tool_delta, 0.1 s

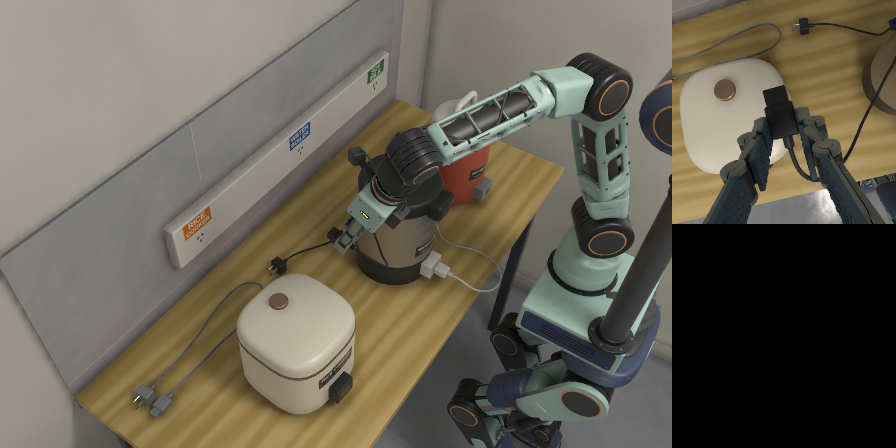R 30 908 822, -33 91 24, 59 0 81, 26. Base. Camera 1273, 0 73 69, 100 -1 0

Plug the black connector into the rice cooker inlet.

R447511499501497499474 B500500500
